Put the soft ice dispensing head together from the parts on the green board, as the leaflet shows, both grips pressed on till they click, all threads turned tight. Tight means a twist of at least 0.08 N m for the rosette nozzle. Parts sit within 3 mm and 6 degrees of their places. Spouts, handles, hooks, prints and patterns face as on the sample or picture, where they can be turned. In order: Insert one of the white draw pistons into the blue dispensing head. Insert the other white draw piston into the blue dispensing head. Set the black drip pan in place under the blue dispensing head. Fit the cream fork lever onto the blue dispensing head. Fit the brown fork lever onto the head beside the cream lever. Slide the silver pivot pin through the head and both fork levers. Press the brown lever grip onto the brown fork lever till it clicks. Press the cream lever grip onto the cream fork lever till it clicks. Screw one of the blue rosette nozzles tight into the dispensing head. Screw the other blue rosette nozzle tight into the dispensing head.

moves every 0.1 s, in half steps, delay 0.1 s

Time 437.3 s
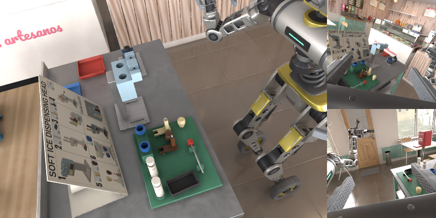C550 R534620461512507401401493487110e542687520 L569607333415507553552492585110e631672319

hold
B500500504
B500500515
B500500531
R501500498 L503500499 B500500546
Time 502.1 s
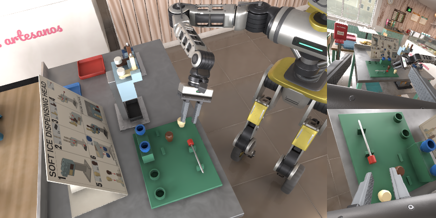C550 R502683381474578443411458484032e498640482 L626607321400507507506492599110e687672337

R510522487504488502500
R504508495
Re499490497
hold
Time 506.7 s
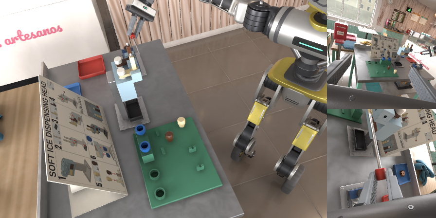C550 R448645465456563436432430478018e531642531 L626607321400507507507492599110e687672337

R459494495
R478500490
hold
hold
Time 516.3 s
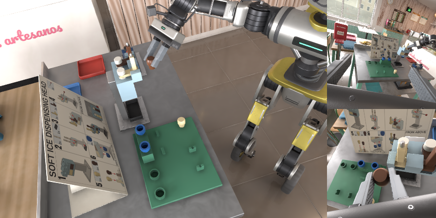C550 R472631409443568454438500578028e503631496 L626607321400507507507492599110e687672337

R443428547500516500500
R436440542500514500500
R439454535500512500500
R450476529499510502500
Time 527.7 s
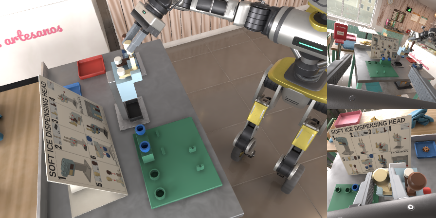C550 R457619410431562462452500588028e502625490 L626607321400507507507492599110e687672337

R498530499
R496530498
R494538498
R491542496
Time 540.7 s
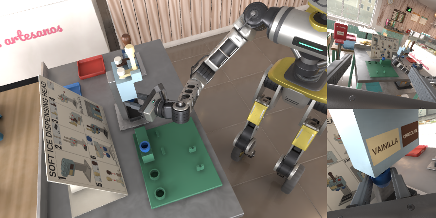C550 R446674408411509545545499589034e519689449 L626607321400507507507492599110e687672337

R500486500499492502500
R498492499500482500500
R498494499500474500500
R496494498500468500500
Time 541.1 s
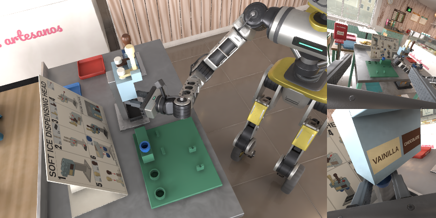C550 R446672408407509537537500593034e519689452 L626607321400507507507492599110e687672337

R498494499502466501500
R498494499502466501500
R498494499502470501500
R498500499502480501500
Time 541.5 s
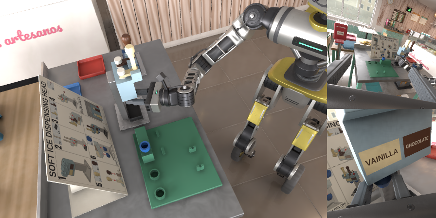C550 R446672408401509513513500599034e518691465 L626607321400507507507492599110e687672337

R498506499502490501500
R498506499500496500500
hold
hold
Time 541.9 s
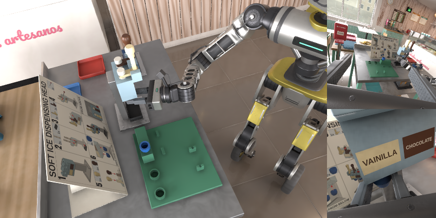C550 R446672408401509506506500600034e518691470 L627607321400507507507492599110e687672337

R500506500502500501510
R500506500502500501507
hold
hold
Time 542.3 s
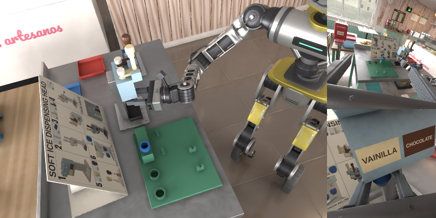C550 R446673408401509506506499600041e518691471 L626607321400507507507492599110e687672337

R501500498500504504500
R503496493501510513500
R497494492502512516500
R481496498
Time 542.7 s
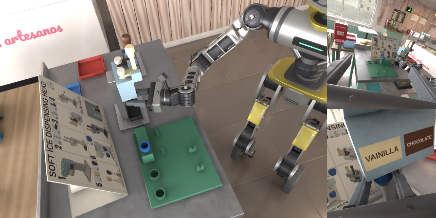C550 R446673407401503510510499599041e519691469 L626607321400507507507492599110e687672337

R467496501
R462498501499498502500
R472500505
R486500511
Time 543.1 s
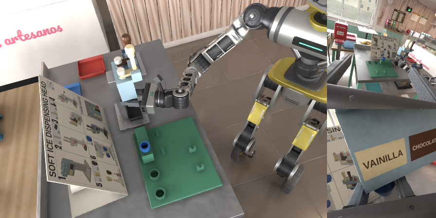C550 R440672408401499512512500599041e517690467 L626607321400507507507492599110e687672337

R503500512
R523500508
R535500500
R538500499
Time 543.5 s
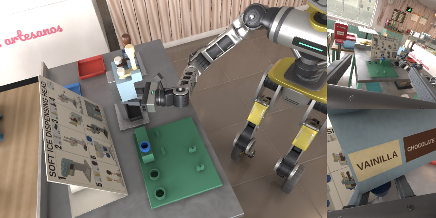C550 R442672409401499511511500599041e517690469 L626607321400507507506492599110e687672337

R530502496
R515502487
R495502487
R476500494
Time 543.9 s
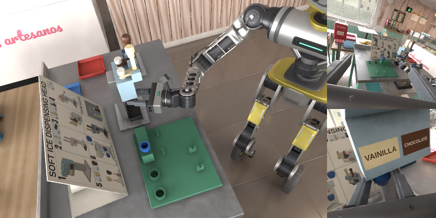C550 R447672407401500512512500599041e519692468 L626607321400507507507492599110e687672337

R465500500
R462500501
R472500505
R486500511
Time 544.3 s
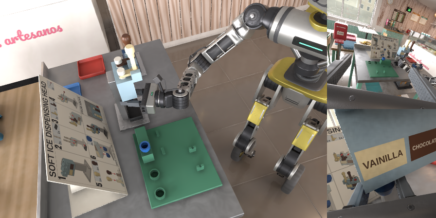C550 R440672408401499512512500599041e517690467 L626607321400507507507492599110e687672337

R505500513
R523500508
R535500500
R538500499
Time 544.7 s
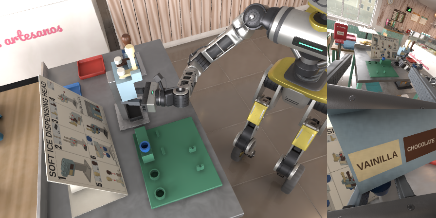C550 R442672409401500511511500599041e517690469 L626607321400507507506492599110e687672337

R530502496
R515502487
R495502487
R476500494
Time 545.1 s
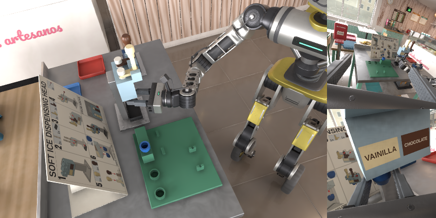C550 R447672407401500512512500599041e519692468 L626607321400507507507492599110e687672337

R465500500
R462500501
R472500505
R486500511
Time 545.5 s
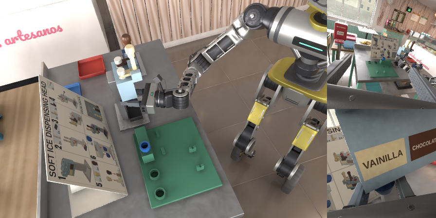C550 R440672408401500512512500599041e517690467 L626607321400507507507492599110e687672337

R505500513
R523500508
R535500500
R538500499
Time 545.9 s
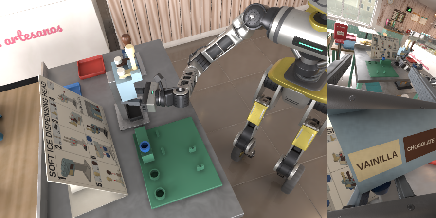C550 R442672409401500511511500599041e517690469 L626607321400507507506492599110e687672337

R529500493
R515502487
R497500486
R476500494
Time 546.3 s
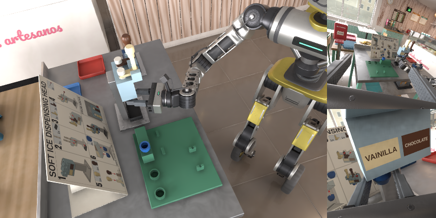C550 R447672407401500512512500599041e519692468 L626607321400507507507492599110e687672337

R465500500
R460500502
R469500506
R484500513
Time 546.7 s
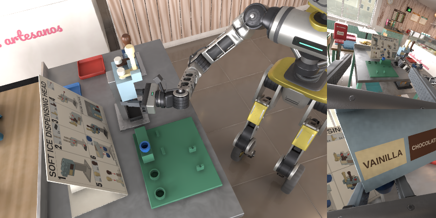C550 R440672408401499512512500599041e517690467 L626607321400507507507492599110e687672337

R505500513
R528500506
R532500496
R525498493
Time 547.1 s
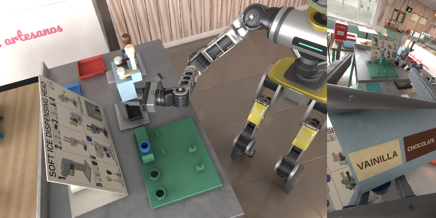C550 R442672409401500512512500599041e517690469 L626607321400507507506492599110e687672337

R511496494
R502498494
hold
hold
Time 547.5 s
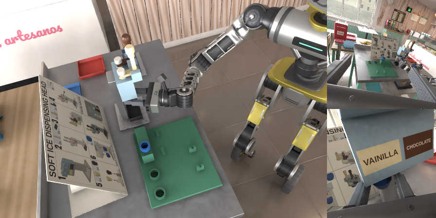C550 R444672408401500512512500599041e518691468 L626607321400507507507492599110e687672337

R500500500500500500497
hold
hold
R500500500500500500497
hold
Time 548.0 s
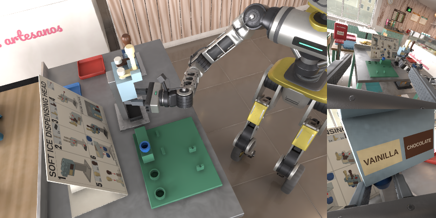C550 R444672408401500512512500599038e518691468 L626607321400507507507492599110e687672337

R500500500500500500497
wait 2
R500500500500496500500
R499500497500486500500
R499500497500476500500
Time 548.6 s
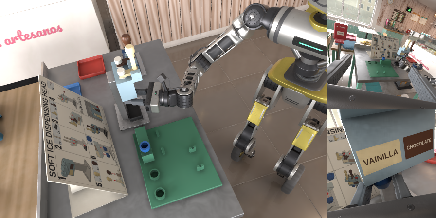C550 R444672408400500510510500600035e518691469 L626607321400507507507492599110e687672337

R500500496500470500500
R502500496500470500500
R502500496500472500500
R502500496500478500500
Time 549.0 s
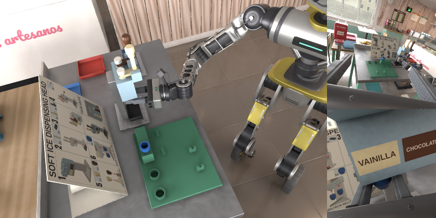C550 R444672407401500489489500599035e517689479 L626607321400507507507492599110e687672337

R501500498500484500500
R501500498500490500500
R500500500500494500500
hold
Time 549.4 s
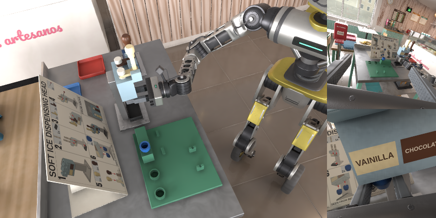C550 R444672407402500480480500598035e517687486 L626607321400507507507492599110e687672337

hold
R500500500500498500507
hold
hold
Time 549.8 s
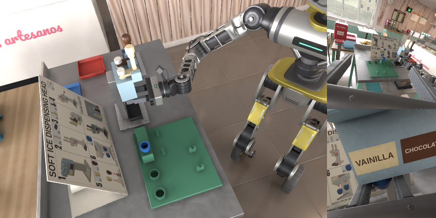C550 R444672407402500479479500598042e517686486 L626607321400507507507492599110e687672337

hold
R504500500
R520500504
R540500509
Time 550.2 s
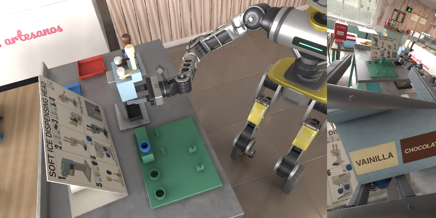C550 R445672407402500479479500598042e517686487 L626607321400507507507492599110e687672337

R555498513
R559500510500500500508
R549504497501494498500
R537508479501486498500
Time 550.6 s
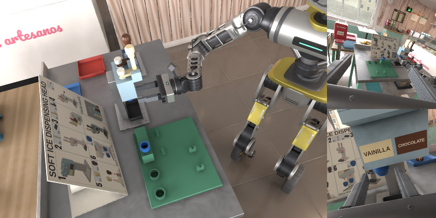C550 R457672409402500478478500598050e519687490 L626607321400507507507492599110e687672337

R534512462503478499500
R538516449502472496500
R538518442502466496500
R535518439502464496500
